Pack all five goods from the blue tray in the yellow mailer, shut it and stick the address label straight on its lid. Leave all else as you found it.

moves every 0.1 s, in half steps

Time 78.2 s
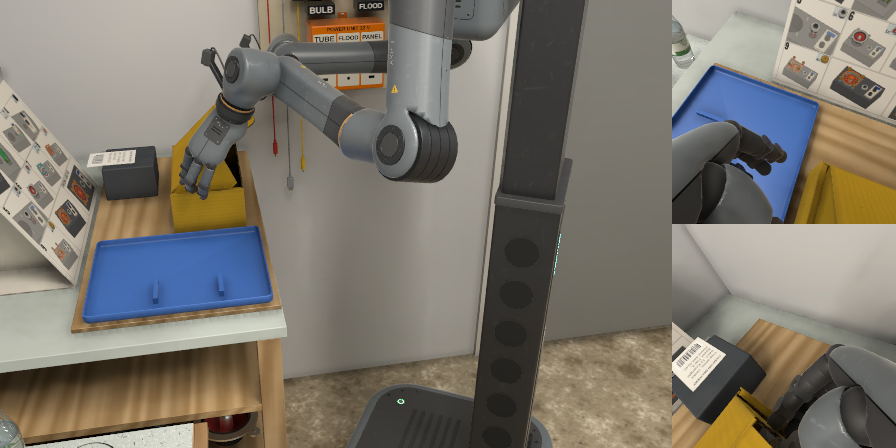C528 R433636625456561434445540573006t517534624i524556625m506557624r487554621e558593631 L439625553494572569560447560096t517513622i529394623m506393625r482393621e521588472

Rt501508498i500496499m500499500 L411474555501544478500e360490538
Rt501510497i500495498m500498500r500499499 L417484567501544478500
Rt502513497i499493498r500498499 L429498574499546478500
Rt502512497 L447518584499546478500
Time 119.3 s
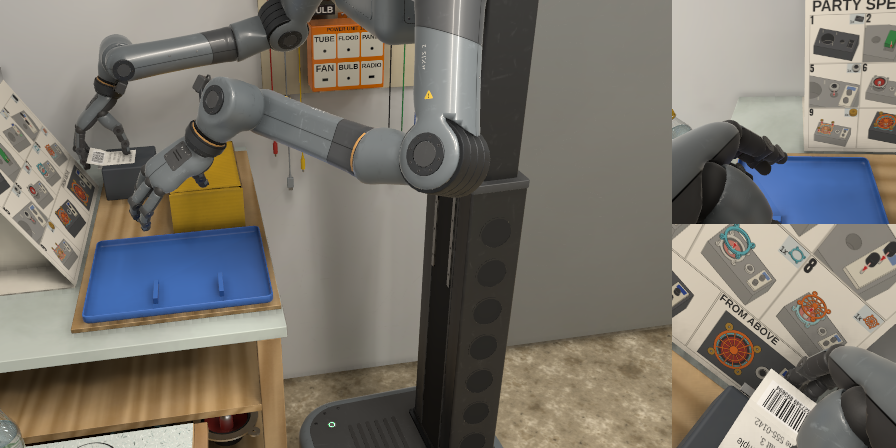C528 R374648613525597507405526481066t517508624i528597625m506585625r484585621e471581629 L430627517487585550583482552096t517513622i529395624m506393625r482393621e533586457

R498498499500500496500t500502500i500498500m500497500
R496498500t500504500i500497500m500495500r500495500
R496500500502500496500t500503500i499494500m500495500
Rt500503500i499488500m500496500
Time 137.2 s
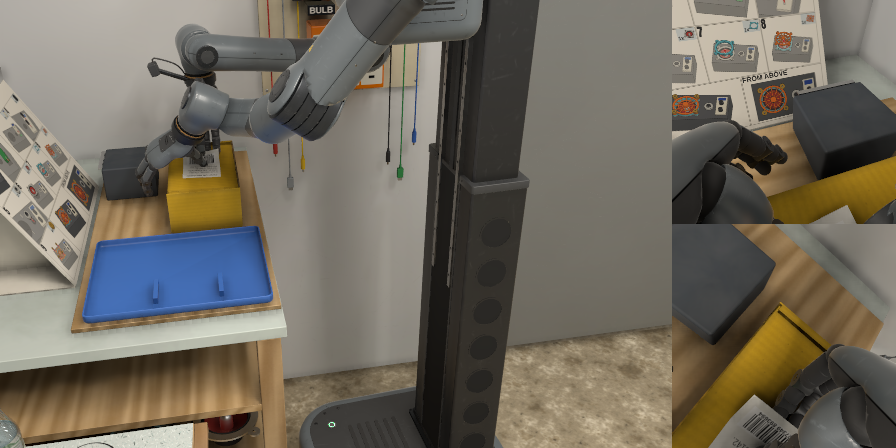C528 R428641602514582444487557581016t517531623i525563624m506564624r486560621e513592625 L415647590506584554596480520096t520512622i529395624m506393625r482393621e488580498

R494494530i501507499m500504500
R493494536 L498516490t489487502
R492490544i500504500m500501501r500501500 L498514490t488489502
R488480564i500502500m500499501 L498504490t487490501e492496488
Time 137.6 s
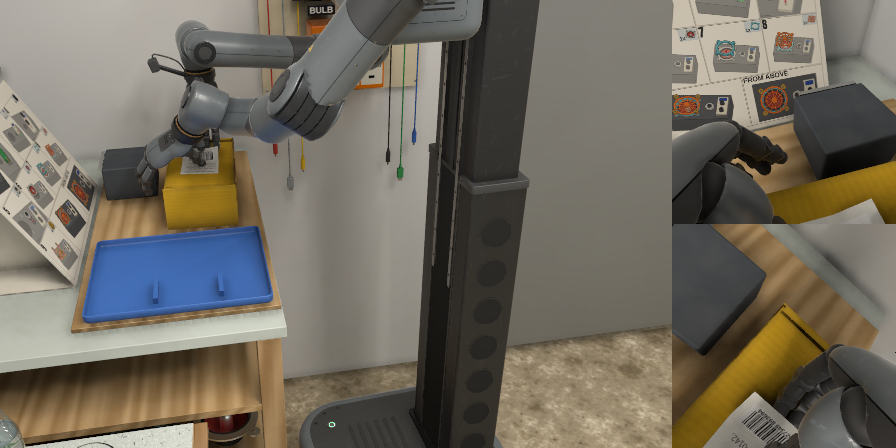C528 R427640607514582444487558581020t517531623i525567624m506567624r486563621e513591627 L415647589506584554596480520096t520509623i529395624m506393625r482393621e488580498

R482470582500502500500m500497500 L498492495t487491501e486492483
R482468584493502501500i500499500m500496500 L496488505t489494500e482488492
R485472572483500499500i500497501 L495488517t493497500e478480506
R488474564478498499500i500496501 L492494523t497499500e475476518
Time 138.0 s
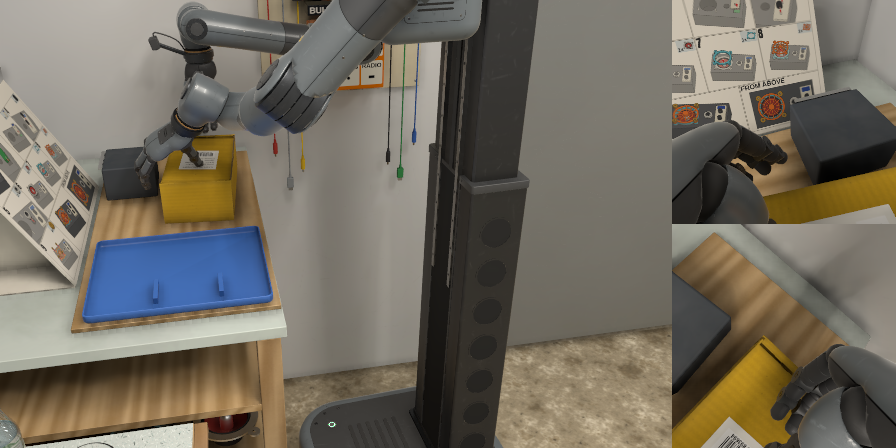C528 R423633624514577437487564576017t517531623i525566625m506563625r486563621e511590632 L414644592505585553596482520093t508504623i529395624m506393625r482393621e484577497

R488474558478498501500 L493504525t500502500e478478525
R493484536487498501500 L497512518t505507499e486484522
L500516511t507507499e493492517
R500500500 L500520504t509506499e497496512
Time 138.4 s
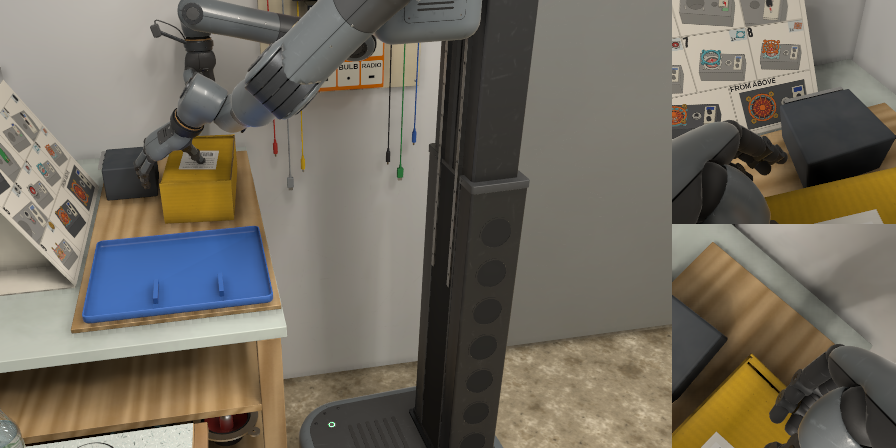C528 R422630630514571431486570570016t517531623i525563625m506563625r486563621e509588635 L413646595505585552596482520096t513513622i529395624m506393625r482393621e480573501

L502518501t507503500e498498510
L503514503t505500500e501500507
L502508505e502502505
R500502504 L504496506t501496501e496498498
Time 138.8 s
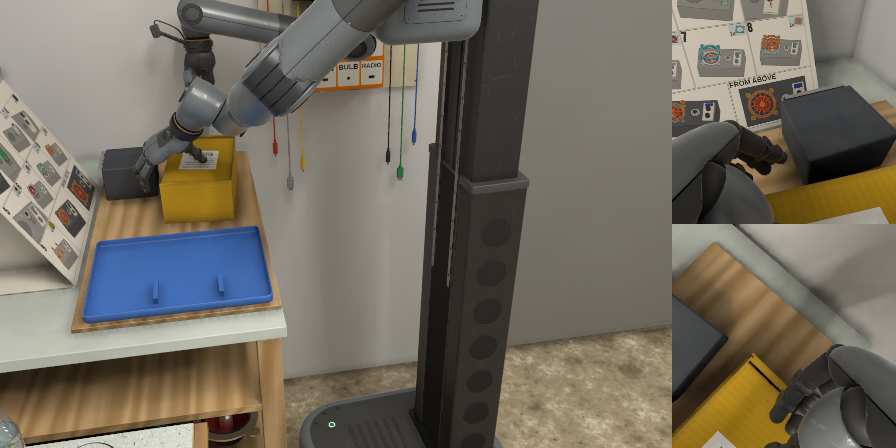C528 R422630630514571431486570570016t517531623i525563625m506563625r486563621e508588635 L413647595506585553596481519096t519516621i529395624m506393625r482393621e479572502

L503480503t500495502e488488488
L502462494e477478473
L504450480t498499501e476478455
L515454450t498500500e488486425
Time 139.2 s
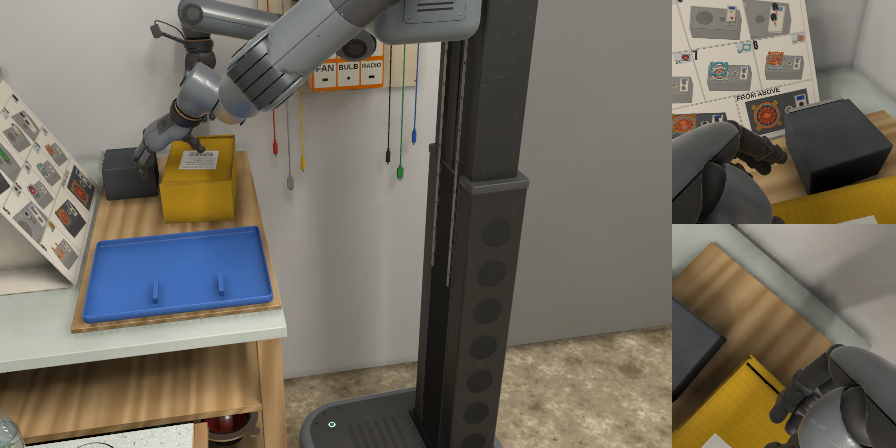C528 R422631630514571431486570570016t517531623i525563625m506563625r486563621e509589635 L414639592505585552596482520096t518513622i529395624m506393625r482393621e475569496

L527462422e500490402
L532470409e517498394
R501500498 L534476406
L534478406
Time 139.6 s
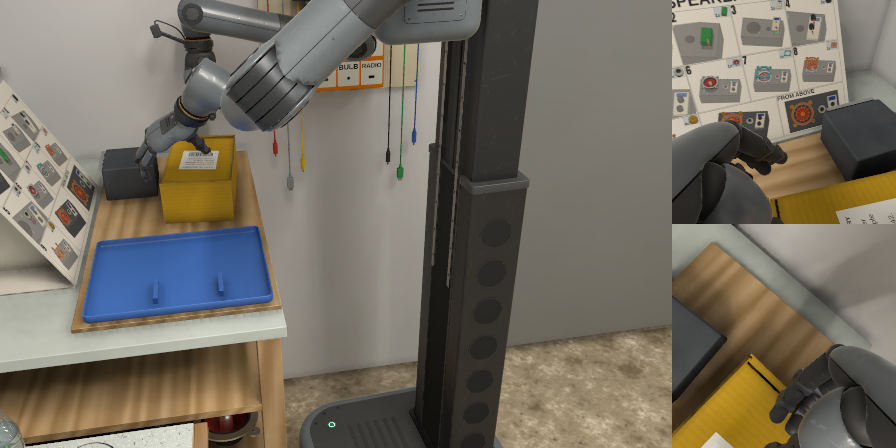C528 R422631630514571431486570570016t517531623i525563625m506563625r486563621e509588635 L420633573504585552596483520096t518513622i529395624m506393625r482393621e478568474

L533478403
L535478404e536474406
L531480411e535468417
L519488445e523480451
